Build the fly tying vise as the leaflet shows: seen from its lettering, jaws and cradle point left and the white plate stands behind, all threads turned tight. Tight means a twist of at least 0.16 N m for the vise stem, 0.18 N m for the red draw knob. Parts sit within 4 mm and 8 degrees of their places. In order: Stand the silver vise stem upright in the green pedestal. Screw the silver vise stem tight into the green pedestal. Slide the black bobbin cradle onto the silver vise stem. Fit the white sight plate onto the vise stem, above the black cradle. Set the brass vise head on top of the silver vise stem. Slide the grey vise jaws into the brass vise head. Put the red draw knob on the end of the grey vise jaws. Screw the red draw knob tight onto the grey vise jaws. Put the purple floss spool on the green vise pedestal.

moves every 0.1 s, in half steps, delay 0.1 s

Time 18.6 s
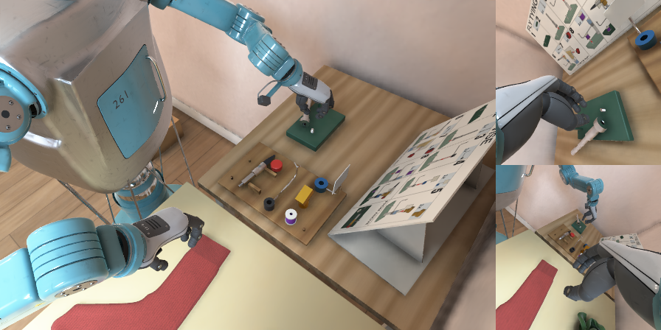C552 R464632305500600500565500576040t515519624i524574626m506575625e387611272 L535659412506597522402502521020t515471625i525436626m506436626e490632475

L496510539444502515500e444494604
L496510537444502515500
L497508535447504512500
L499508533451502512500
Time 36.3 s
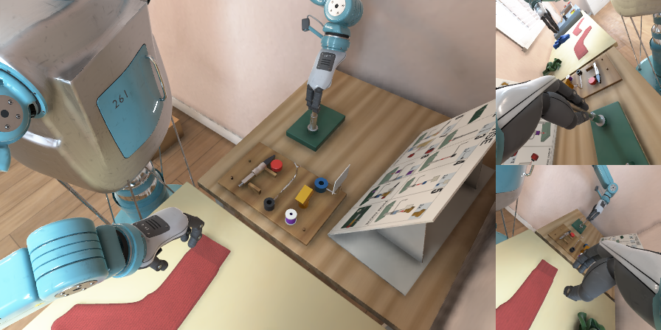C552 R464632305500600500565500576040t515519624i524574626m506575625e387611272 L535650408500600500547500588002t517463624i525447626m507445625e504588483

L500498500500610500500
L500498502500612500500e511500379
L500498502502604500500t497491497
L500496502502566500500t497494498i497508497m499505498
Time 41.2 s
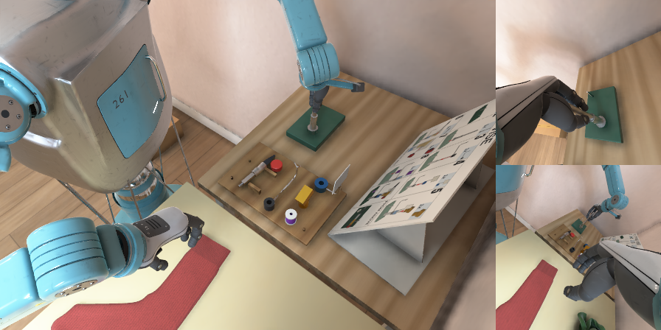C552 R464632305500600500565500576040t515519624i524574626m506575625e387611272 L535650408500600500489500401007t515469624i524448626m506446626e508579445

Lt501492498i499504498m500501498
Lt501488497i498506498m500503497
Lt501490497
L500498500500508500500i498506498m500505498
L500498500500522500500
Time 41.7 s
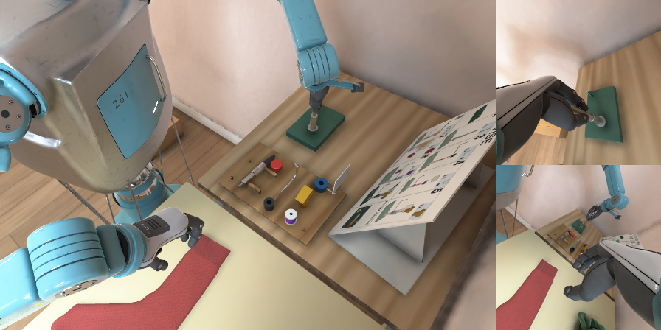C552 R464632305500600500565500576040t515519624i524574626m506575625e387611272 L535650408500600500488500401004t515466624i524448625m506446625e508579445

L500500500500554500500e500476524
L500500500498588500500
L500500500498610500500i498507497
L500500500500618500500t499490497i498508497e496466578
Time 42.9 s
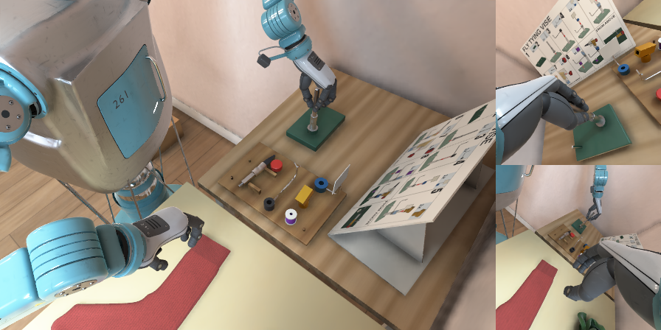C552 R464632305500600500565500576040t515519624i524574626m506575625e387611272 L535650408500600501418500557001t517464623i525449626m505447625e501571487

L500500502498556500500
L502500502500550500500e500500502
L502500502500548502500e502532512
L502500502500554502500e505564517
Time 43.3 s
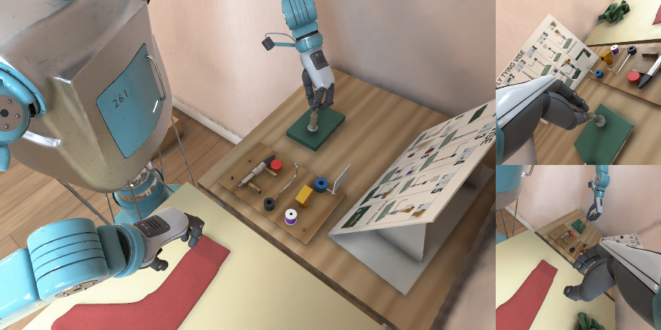C552 R464632305500600500565500576040t515519624i524574626m506575625e386611272 L535650408501600500452500588000t517464623i525449626m506447625e500568488

L502500502500562500500t497489496e506582513
L502500502500568500500e508584501
L502500502500574502500e513574480
L502500502500590502500
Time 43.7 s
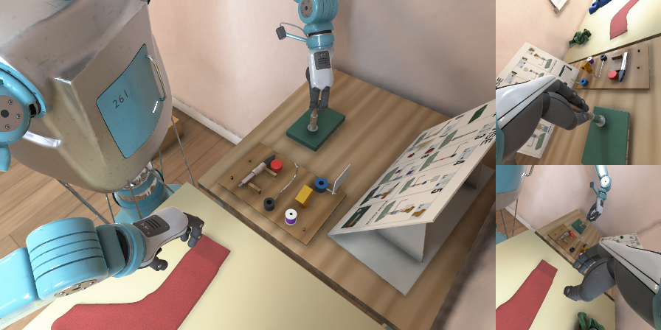C552 R464632305500600500565500576040t515519624i524574626m506575625e387611272 L535650408501600500493500600000t517464623i525450626m506447625e501583491

L502500502500606500500
L502500502500616500500
L502500502500620500500e531508376
L502500502502620500500t496489496m500507497
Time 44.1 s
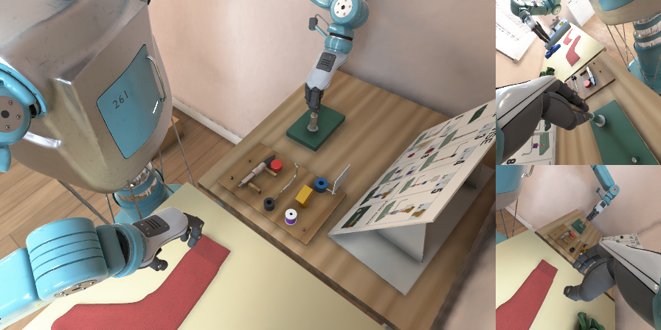C552 R464632305500600500565500576040t515519624i524574626m506575625e387611272 L535650408501600500561500579000t517463623i525449626m506447625e506592477

L502500500502608500500e509492377
L500500500502566502500
Lm500506498
hold
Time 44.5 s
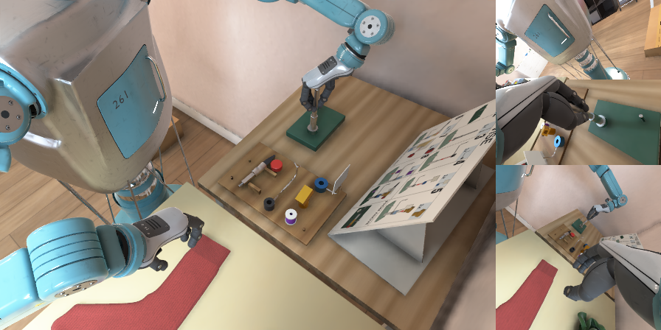C552 R464632305500600500565500576040t515519624i524574626m506575625e387611272 L535650408500600499598501520000t516464623i525450625m506447625e509591455

hold
L500500502502498500500t496490497m500505498
L502500502502484500500t498495499i498504499m500502499
L502500502502462500500t501500500i500499500m500499500
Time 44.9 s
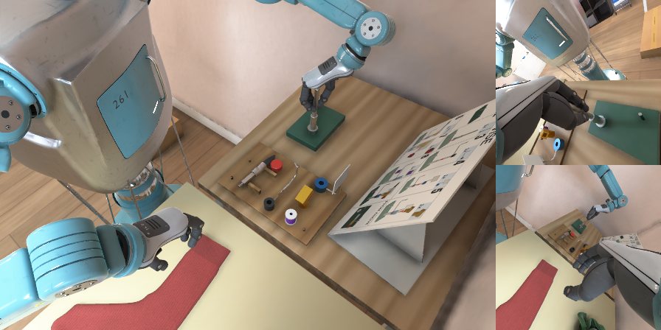C552 R464632305500600500565500576040t515519624i524574626m506575625e387611272 L535650408500600499598501519001t516464624i525450625m506447625e509591454

L502500502502428498500t501501500i500499500
L500502500500400498500t501502500i501497500m500499500e491492611
L502500500500384500500t500502500i501494501m500499500
L502500500498382500500t500504499i501494500m500498499
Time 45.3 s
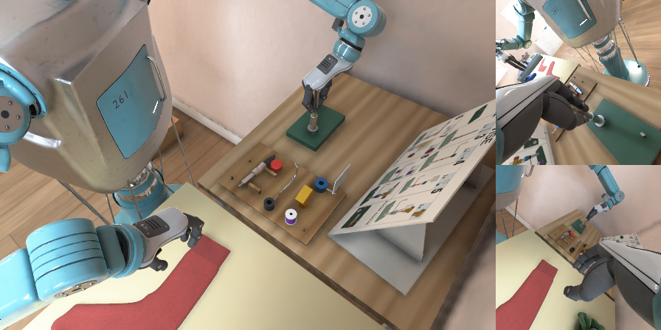C552 R464632305500600500565500576040t515519624i524574626m506575625e387611272 L535650408501600500579499561004t516465624i525450626m506444626e508591469

L502500498498388500500t500505500i501486499m500494499e469478596
L502500500498396500500t499503500i499486498m500494498
L502498498498408500500t499501501i500486497e477456548
L500498498498424500500i499495500m500498500
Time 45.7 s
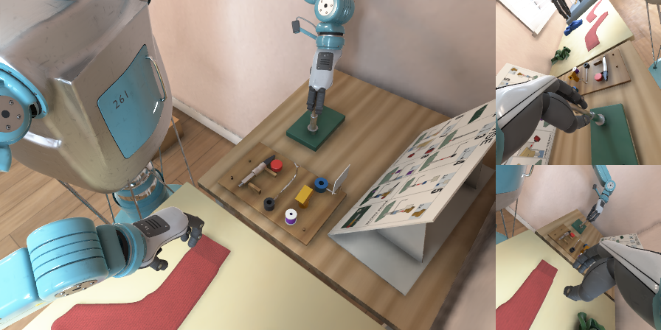C552 R464632305500600500565500576040t515519624i524574626m506575625e387611272 L535650408501600501520499598013t516469624i525442625m506439625e502586489

L498498500498432500500i499501501m500500501
L496500501498434502500i499504502e493480509
L498500500498432502500e494506513
L502500500500430500500i500502500
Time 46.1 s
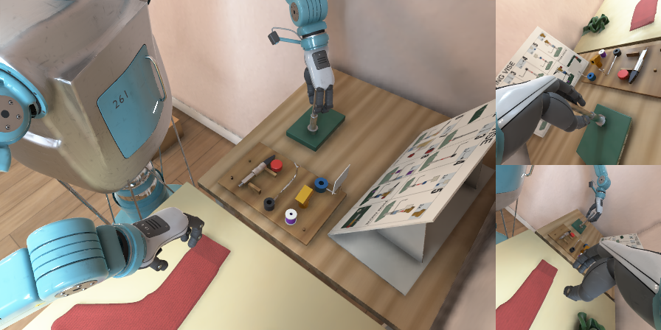C552 R464632305500600500565500576040t515519624i524574626m506575625e387611272 L535650408500600501465499594019t515470624i524434625m506436625e499579493

L504500499500428498500
L502498498500418498500
L502500500500404500500
L502498498500392500500
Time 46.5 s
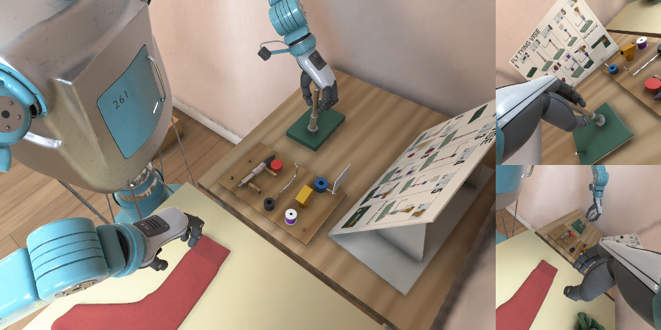C552 R464632305500600500565500576040t515519624i524574626m506575625e387611272 L535650408499600501419499559018t515469624i524437625m506436625e500582492

L502500498500386500500e533508414
L500500500500382498500
L500500500502382500500e524512397
L498502500502382502500e518512396
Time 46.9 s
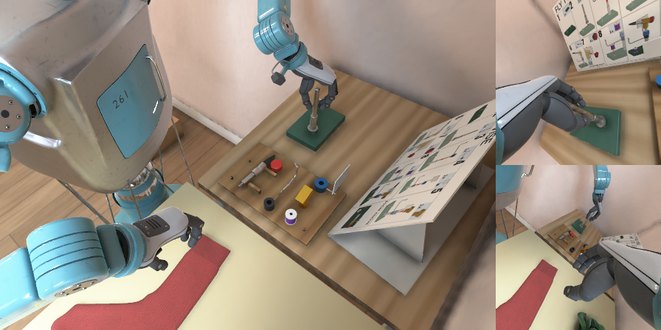C552 R464632305500600500565500576040t515519624i524574626m506575625e387611272 L536650408500600499402500482018t515469624i524437625m506436625e507584475

L498502498502382502500e510486395
L498502498502382502500e500458397
L500498500502382500500e492452402
L500498500500408498500e491468431
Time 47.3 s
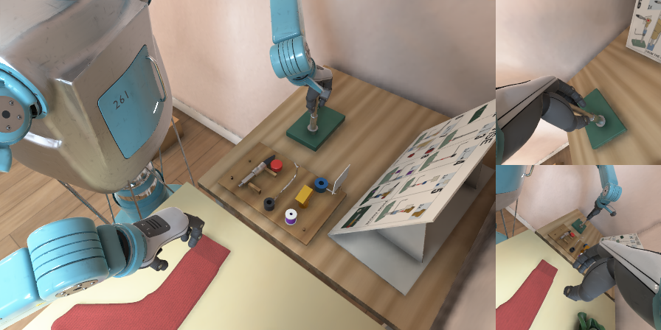C552 R464632305500600500565500576040t515519624i524574626m506575625e387611272 L535650408499600500440499420018t515469624i524437625m506437625e509582454

L502498500500454500500
L500498500500488500500
hold
hold
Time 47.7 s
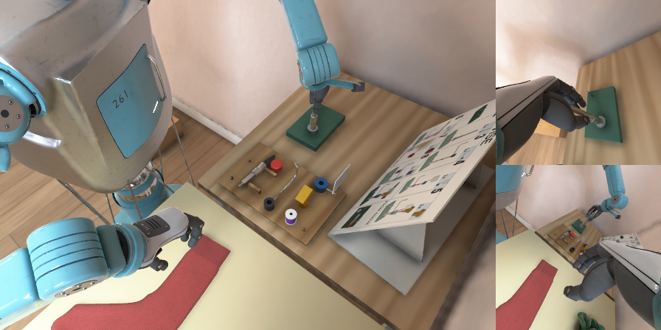C552 R464632305500600500565500576040t515519624i524574626m506575625e387611272 L536650408500600500489500401018t515469624i524437625m506437625e507578445

L502500500500500500500t500497500i500502500m500503500
Lt500495500i500505500m500505500
Lt500495500m500505500
Lt500495500i500505500m500505500
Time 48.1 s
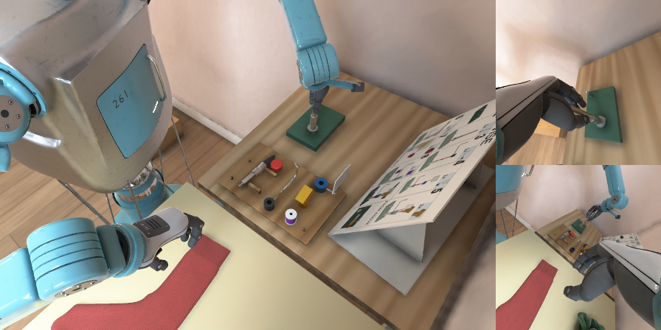C552 R464632305500600500565500576040t515519624i524574626m506575625e387611272 L535650408500600500489500401014t515467624i524439625m506439625e507578445

Lt500501500i500505500m500505500
Li500505500m500505500
Li500505500m500505500
Lt500496499i500501499m500501499
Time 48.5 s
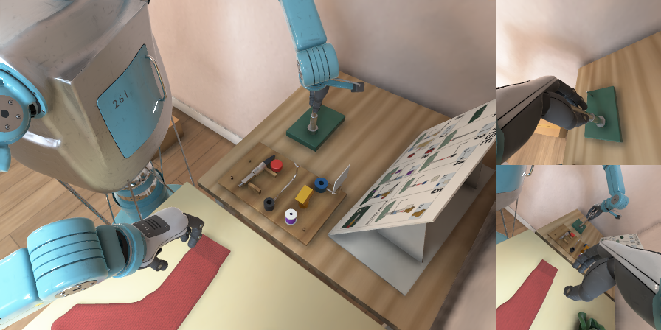C552 R464632305500600500565500576040t515519624i524574626m506575625e387611272 L535650408500600500488500401007t515467625i524445626m506444626e507578445

Lt501491498i499502499m500502498
Lt501489498m500502498
L500500500500502500500t501490497i499503499m500504498
L500500502500512500500t501489496i499504498m500505497
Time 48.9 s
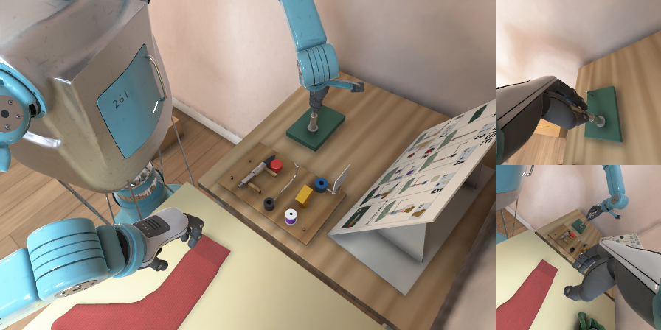C552 R464632305500600500565500576040t515519624i524574626m506575625e387611272 L535650408500600500488500401004t515465625i524446625m506445625e507578445

L500500502500528500500t500490497
L500500502500564500500i499504498
L500500502500598500500t500488496i499505498m500505498e500464551
L500500502500614500500t500486495
